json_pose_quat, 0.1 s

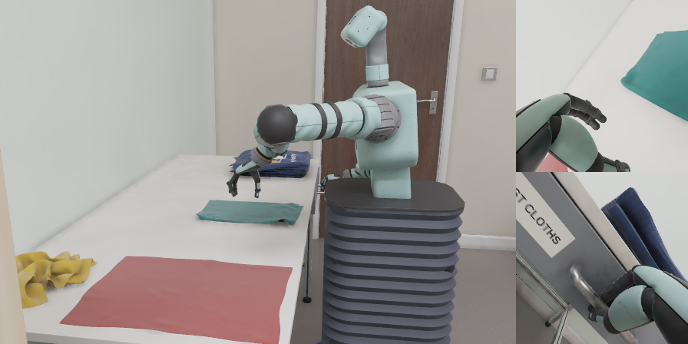R 191 -630 718, 49 -11 -87, 87 -5 50, 0, tips 13 36 103, 18 42 105, 4 37 102. L 416 136 934, 0 0 -100, -98 18 0, 56, tips 13 -5 104, 18 -73 105, 3 -73 105. Base. Camera 167 1491 1359, 15 -96 -25, -99 -15 0
{"right": {"position": [0.191, -0.630, 0.718], "rotation": [0.214, 0.708, 0.657, 0.147], "gripper": 0.000, "thumb": [0.013, 0.036, 0.103], "index": [0.018, 0.042, 0.105], "middle": [0.004, 0.037, 0.102]}, "left": {"position": [0.416, 0.136, 0.934], "rotation": [0.001, -0.639, 0.769, 0.002], "gripper": 0.056, "thumb": [0.013, -0.005, 0.104], "index": [0.018, -0.073, 0.105], "middle": [0.003, -0.073, 0.105]}, "base": [0.000, 0.000, 0.000]}

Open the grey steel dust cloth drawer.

{"right": {"position": [0.177, -0.630, 0.722], "rotation": [0.214, 0.708, 0.657, 0.146], "thumb": [0.019, 0.070, 0.081], "index": [0.015, 0.014, 0.089], "middle": [0.005, 0.030, 0.097]}, "left": {"position": [0.415, 0.137, 0.934], "rotation": [0.001, -0.639, 0.769, 0.001], "index": [0.019, -0.074, 0.105]}}
